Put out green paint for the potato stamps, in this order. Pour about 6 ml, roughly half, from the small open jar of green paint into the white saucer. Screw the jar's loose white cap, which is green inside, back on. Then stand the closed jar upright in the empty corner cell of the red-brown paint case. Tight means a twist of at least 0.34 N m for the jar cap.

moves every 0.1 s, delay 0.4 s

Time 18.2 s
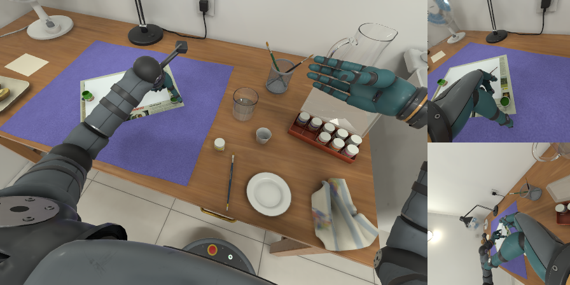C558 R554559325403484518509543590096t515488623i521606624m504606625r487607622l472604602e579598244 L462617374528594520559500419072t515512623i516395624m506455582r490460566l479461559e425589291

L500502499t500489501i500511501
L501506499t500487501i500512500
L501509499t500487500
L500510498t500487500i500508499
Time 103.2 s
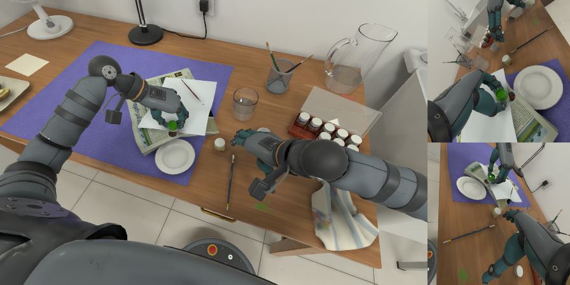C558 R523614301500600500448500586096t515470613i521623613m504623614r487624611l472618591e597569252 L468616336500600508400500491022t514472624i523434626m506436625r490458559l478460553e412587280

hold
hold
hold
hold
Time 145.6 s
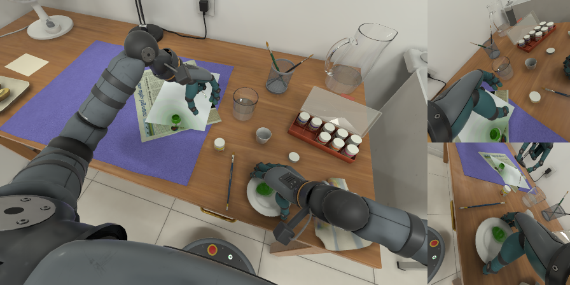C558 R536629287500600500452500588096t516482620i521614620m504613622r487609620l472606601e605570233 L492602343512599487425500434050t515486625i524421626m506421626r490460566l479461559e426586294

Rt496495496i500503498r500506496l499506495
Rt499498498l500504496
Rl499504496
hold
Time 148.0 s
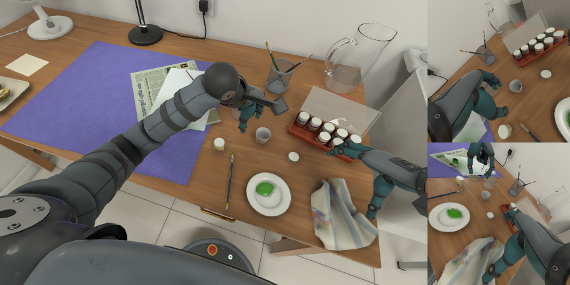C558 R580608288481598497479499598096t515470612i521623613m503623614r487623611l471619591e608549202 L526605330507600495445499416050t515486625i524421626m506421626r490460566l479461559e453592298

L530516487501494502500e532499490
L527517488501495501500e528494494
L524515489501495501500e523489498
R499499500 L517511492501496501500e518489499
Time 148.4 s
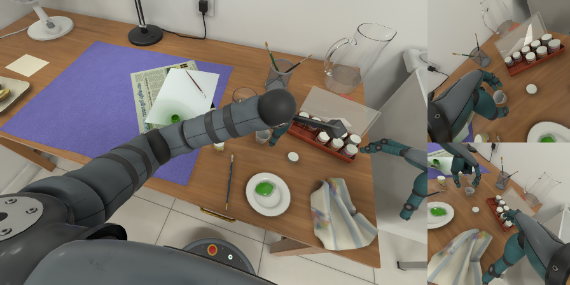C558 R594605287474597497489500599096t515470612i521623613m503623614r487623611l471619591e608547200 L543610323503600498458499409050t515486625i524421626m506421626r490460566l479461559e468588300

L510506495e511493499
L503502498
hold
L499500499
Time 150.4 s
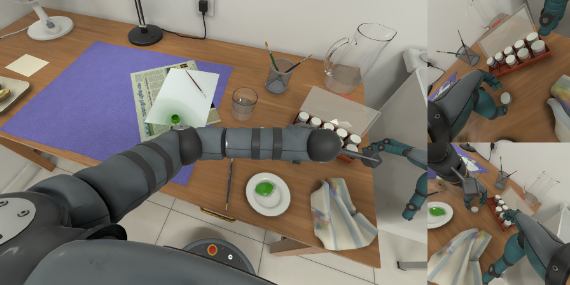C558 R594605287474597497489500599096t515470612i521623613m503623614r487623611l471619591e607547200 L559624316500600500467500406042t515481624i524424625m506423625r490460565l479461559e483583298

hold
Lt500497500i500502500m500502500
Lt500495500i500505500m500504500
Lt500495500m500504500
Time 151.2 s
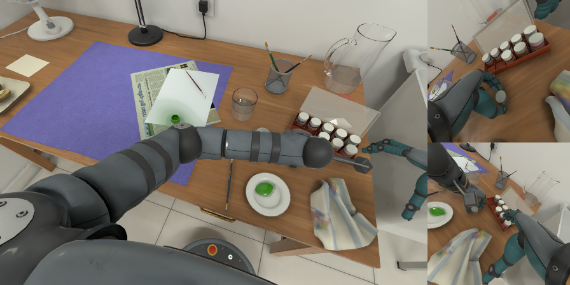C558 R594605287474597497489500599096t515470612i521623613m503623614r487623611l471619591e607547200 L559630316500600500467500406036t515479624i524428625m506427625r490460566l478461560e482582299

Lt500498499i500501500m501500500
Lt501493498i499503499m500501499r500500499l501500499
Lt501488498i499505499m500503499r500500497l501500497
Lt501491499
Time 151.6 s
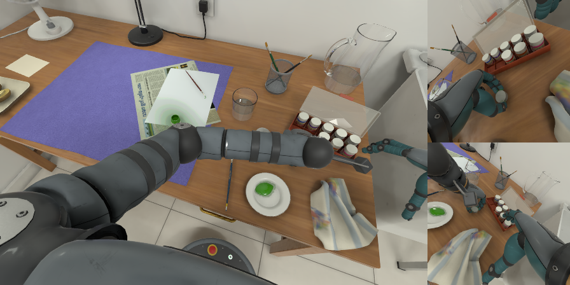C558 R594605287474597497489500599096t515470612i521623613m503623614r487623611l471619591e607547200 L559630316500600500467500406028t515475625i524432625m506432625r490460566l478461560e482582299

Lm500504499r500500497l501500497
Lr500500497
Ll500500498
Lr500500497l500500498
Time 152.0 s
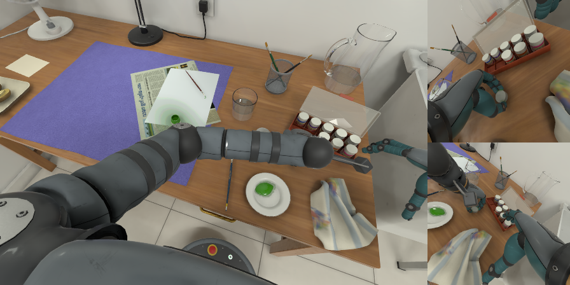C558 R594605287474597497489500599096t515470612i521623613m503623614r487623611l471619591e607547200 L559630316500600500467500406026t515473624i524432625m506432625r490460565l479461559e482582299

Lt500491498l500500498
L498497499r500499497l500499498
L498493499l500499498e502493505
L498487500t501491498i500505499m500505498r500499498e502486509
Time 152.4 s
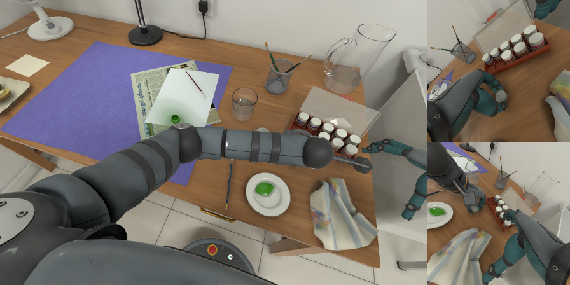C558 R594605287474597497489500599096t515470612i521623613m503623614r487623611l471619591e607547200 L559630316500600500467500406026t515473624i524432625m506432625r490460561l479461555e482582299

L497483500r500499498l500499499e502482510
L497483500t501490498l500499499e501482509
L497485500e502482508
L498489500i499505499r500498499e502485506
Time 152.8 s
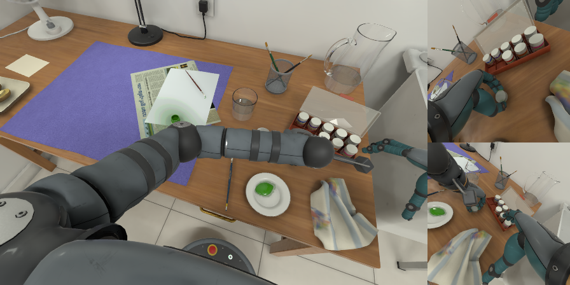C558 R594605287474597497489500599096t515470612i521623613m503623614r487623611l471619591e607548200 L559628316500600500467500406026t515473624i524432625m506432625r490459558l478460553e482581300

L498493500e501490504
Lt502489497
L499498499
hold
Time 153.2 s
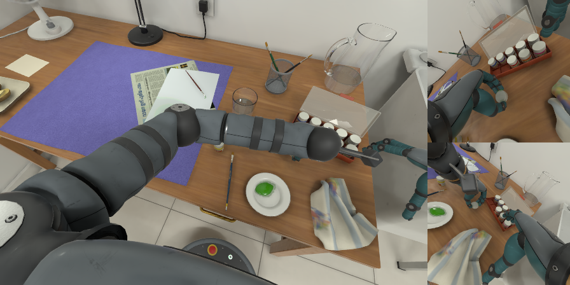C558 R594605287474597497489500599096t515470612i521623613m503623614r487623611l471619591e607547200 L558621316500600500467500406026t515473625i524433625m506432625r490459556l478459551e482573304

hold
L491496502500498500500
L482491505500496500500
L471485509500494500500
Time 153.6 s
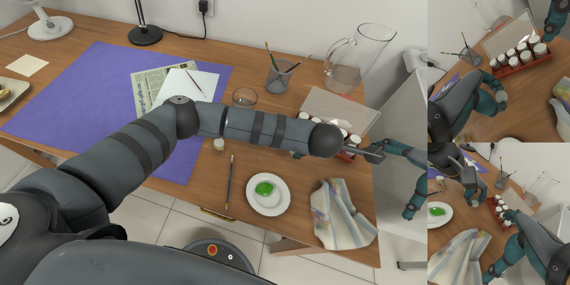C558 R594605287474597497489500599096t515470612i521623613m503623614r487623611l471619591e607547200 L558620316500600500467500406025t515473624i524433625m506432625r490457556l478459551e482571305

L462481513500491500500
L457482515500489500500e469492512
L455486515500489500500
L453492515500488500500
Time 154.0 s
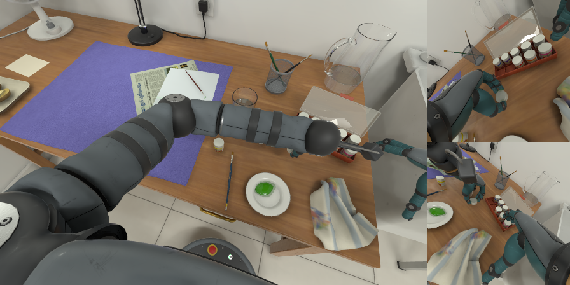C558 R594605287474597497489500599096t515470612i521623613m503623614r487623611l471619591e607547200 L554618318500600500470500405025t515473624i524433625m506432625r490457556l478459551e479570307

L452497516500486501500
L451499517500485501500
L451500516500486500500e464497500
L452500516500486500500
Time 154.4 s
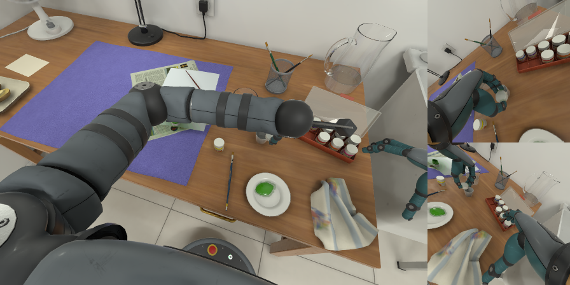C558 R594605287474597497489500599096t515470612i521623613m503623614r487623611l471619591e608547200 L537610324501600500485500401025t515473624i524433625m506432625r490457556l478459551e466568311

L452499516499485501500
L452500516499485501500
L452501516500486500500
L454502516501487500500
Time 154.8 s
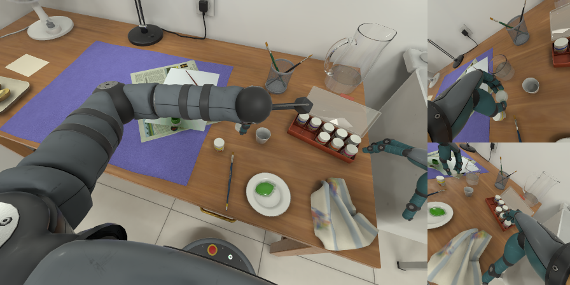C558 R594605287474597497489500599096t515470612i521623613m503623614r487623611l471619591e608547200 L515610331501600500506500400025t515473624i524433625m506432625r490457556l478459551e449568312

L456503515501487500500e472495490
L460505514501488500500e475495490
L463508512502489500500e479497490
L466509511502490500500
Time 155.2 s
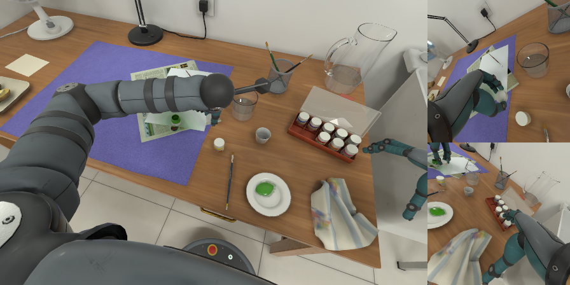C558 R595605287474597497489500599096t515470612i521623613m503623614r487623611l471619591e608547200 L494610339500600500529500404025t515473624i524433625m506432625r490457556l478459551e434567309

R499499500 L471508509502492500500
L479506507502494500500
L487504504501496500500
L494502501501498500500
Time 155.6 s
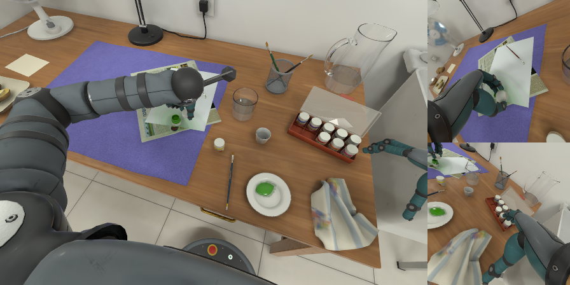C558 R595605287474597497489500599096t515470612i521623613m503623614r487623611l471619591e608547200 L477612346501600502546501411025t515473624i524433625m506432625r490457556l478459551e423565304

L498500499
hold
hold
hold
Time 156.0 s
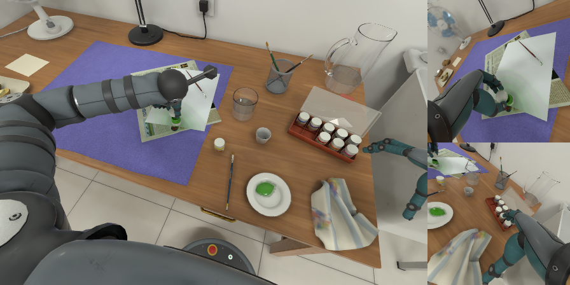C558 R595605287474597497489500599096t515470612i521623613m503623614r487623611l471619591e608547200 L467615349501600504554503416025t515473624i524433625m506432625r490457556l478459551e418565301

hold
hold
L501500499
hold
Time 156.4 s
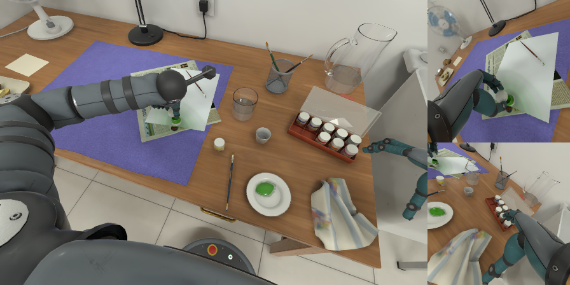C558 R595605287474597497489500599096t515470612i521623613m503623614r487623611l471619591e608547200 L467615349501600504555503416025t515473624i524433625m506432625r490457556l478459551e417565301

hold
hold
L499501500
L499503500
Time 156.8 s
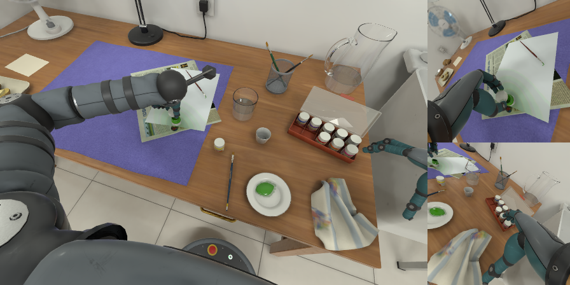C558 R595605287474597497489500599096t515470612i521623613m503623614r487623611l471619591e608547200 L467615349501600504555503416025t515473624i524433625m506432625r490457556l478459551e418565301

L499504499
L499505499
L498506499
L498506499
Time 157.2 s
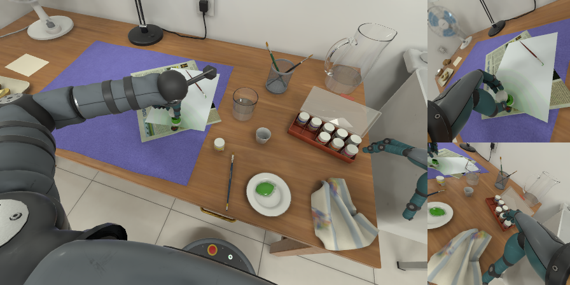C558 R595605287474597497489500599096t515470612i521623613m503623614r487623611l471619591e608547200 L467615349501600504555503416025t515473624i524433625m506432625r490457556l478459551e418565301

L499505499
L499505499
L499505499
L499505499
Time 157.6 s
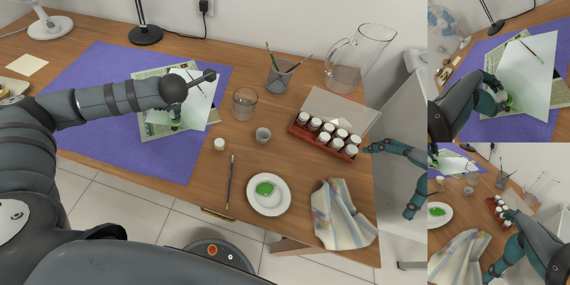C558 R595605287474597497489500599096t515470612i521623613m503623614r487623611l471619591e608547200 L467618349501600504555503416025t515473624i524433625m506432625r490457556l478459551e418566301

L500505499
L500505499
L499506500
L499500500
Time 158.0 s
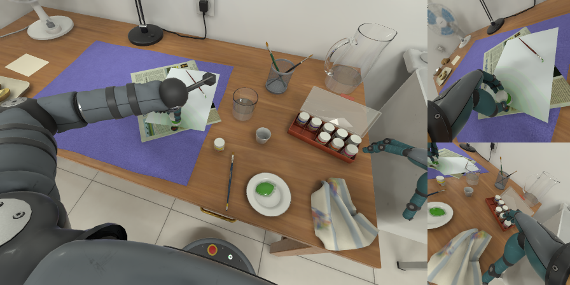C558 R595605287474597497489500599096t515470612i521623613m503623614r487623611l471619591e608547200 L467620349501600504555503416025t515473624i524433625m506432625r490457556l478459551e418567300

hold
hold
hold
hold
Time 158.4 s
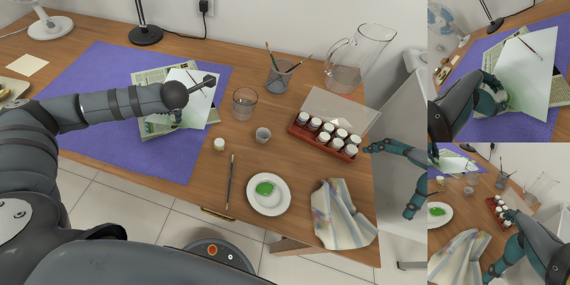C558 R595605288474597497489500599096t515470612i521623613m503623614r487623611l471619591e608547200 L467622349501600505555504416025t515473624i524433625m506432625r490457556l478459551e418568301

hold
hold
hold
hold
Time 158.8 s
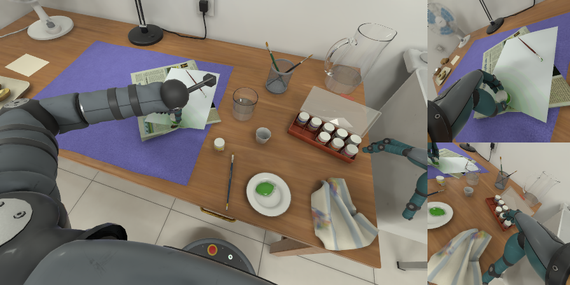C558 R595605288474597497489500599096t515470612i521623613m503623614r487623611l471619591e608547200 L467621349501600504555503416025t515473624i524433625m506432625r490457556l478459551e418568300

hold
hold
hold
L498499499
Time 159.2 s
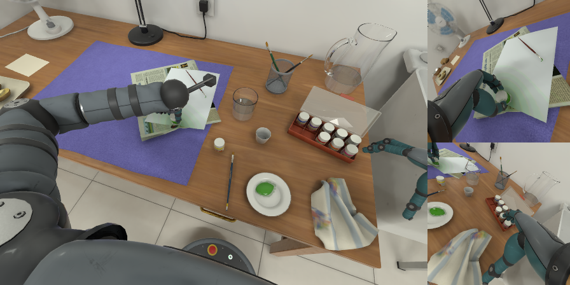C558 R595605288474597497489500599096t515470612i521623613m503623614r487623611l471619591e608547200 L467621349501600505555503416025t515473624i524433625m506432625r490457556l478459551e418568301

L499498499
L500498499
hold
L500499498
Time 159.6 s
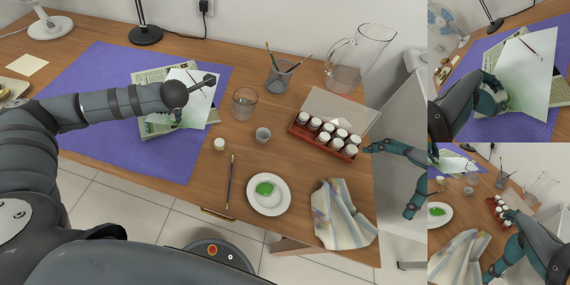C558 R595605288474597497489500599096t515470612i521623613m503623614r487623611l471619591e608547200 L467621349501600504555503416025t515473624i524433625m506432625r490457556l478459551e418568301

hold
hold
hold
hold
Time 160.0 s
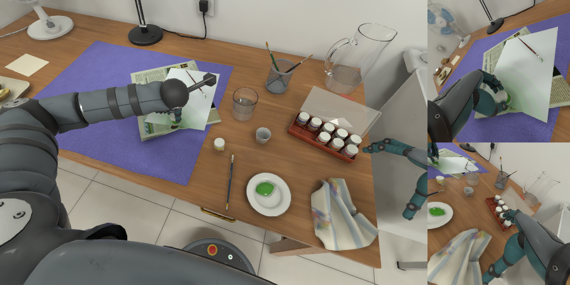C558 R595605287474597497489500599096t515470612i521623613m503623614r487623611l471619591e608547200 L467620349501600504555503416025t515473624i524433625m506432625r490457556l478459551e418567300

hold
hold
Lt501491498i499506498
hold
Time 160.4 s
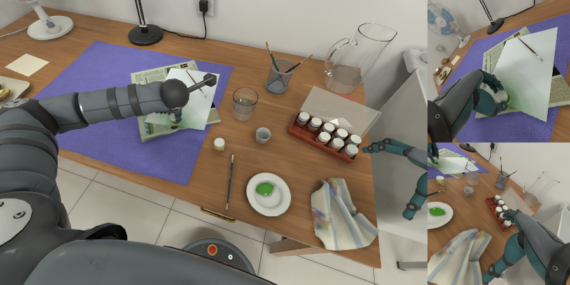C558 R595605287474597497489500599096t515470612i521623613m503623614r487623611l471619591e608547200 L467620349501600504555503416025t515473624i524433625m506432625r490457556l478459551e418567300

hold
hold
hold
L500501499
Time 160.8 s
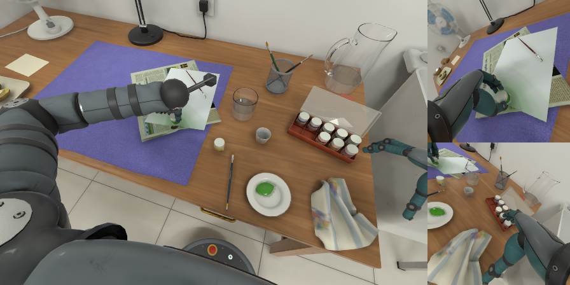C558 R595605287474597497489500599096t515470612i521623613m503623614r487623611l471619591e608547200 L467620349501600504555503416025t515473624i524433625m506432625r490457556l478459551e418567300

hold
L500503499
L500504499
L499504499
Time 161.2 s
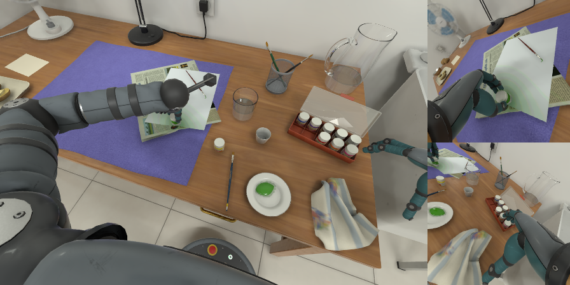C558 R595605287474597497489500599096t515470612i521623613m503623614r487623611l471619591e608547200 L467620349501600504555503416025t515473624i524433625m506432625r490457556l478459551e418567300

L499504499
L499504499
L499504499
L499504499
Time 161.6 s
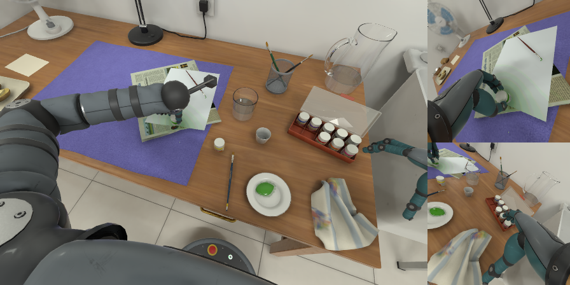C558 R595605287474597497489500599096t515470612i521623613m503623614r487623611l471619591e608547200 L468622349501600504555503416025t515473624i524433625m506432625r490457556l478459551e418568300

L499500499
hold
hold
hold
